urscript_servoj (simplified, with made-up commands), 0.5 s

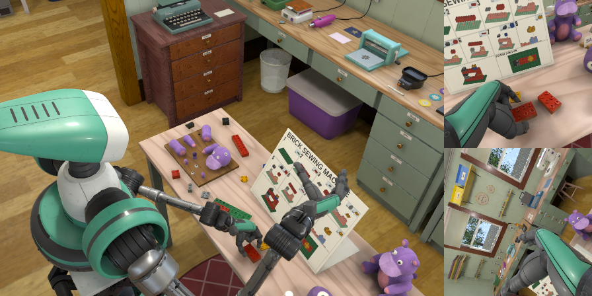R joints 22 37 36 122 70 -72 95, 454 -365 530, 59 79 13, 79 -55 -27, 96, tips 15 -12 123, 21 106 124, 4 106 125, -13 107 122, -28 104 102. L joints 29 -2 -63 86 -4 -65 75, 398 -200 32, -1 -39 -92, -100 2 0, 28, tips 15 -17 125, 15 -77 125, 6 -44 74, -10 -40 66, -21 -39 60. Torso joints 308. Base. Camera -124 -786 1254, 41 59 -69, 82 -58 -1
right: servoj([0.3806, 0.6434, 0.6246, 2.1298, 1.2163, -1.2508, 1.6525])
right: rq_move(0)
right: set_thumb([0.015, -0.012, 0.123])
right: set_index([0.021, 0.106, 0.124])
right: set_middle([0.004, 0.106, 0.125])
right: set_ring([-0.013, 0.107, 0.122])
right: set_little([-0.028, 0.104, 0.102])
left: servoj([0.4981, -0.0351, -1.1001, 1.5034, -0.0617, -1.1331, 1.3059])
left: rq_move(181)
left: set_thumb([0.015, -0.017, 0.125])
left: set_index([0.015, -0.077, 0.125])
left: set_middle([0.006, -0.044, 0.074])
left: set_ring([-0.010, -0.040, 0.066])
left: set_little([-0.021, -0.039, 0.060])
set_torso([0.308])
set_base([0.000, 0.000, 0.0000])

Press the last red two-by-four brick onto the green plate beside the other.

left: servoj([0.4887, -0.0368, -1.1059, 1.4774, -0.0747, -1.1033, 1.3158])
left: rq_move(194)
left: set_thumb([0.015, -0.021, 0.125])
left: set_index([0.015, -0.073, 0.125])
